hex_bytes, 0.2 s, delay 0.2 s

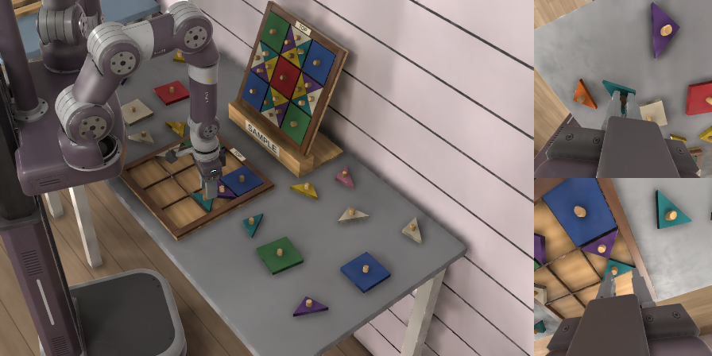R -139 1313 1322, 1 100 0, 40 0 -92, 32. L -495 1315 1791, 0 100 0, 99 0 15, 13. Base. Camera 1389, 1 69 72, 100 -1 0

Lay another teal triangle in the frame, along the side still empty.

87F99E7FD801801862A9E6E99A17FE7FF7EB9D3FFF800800800
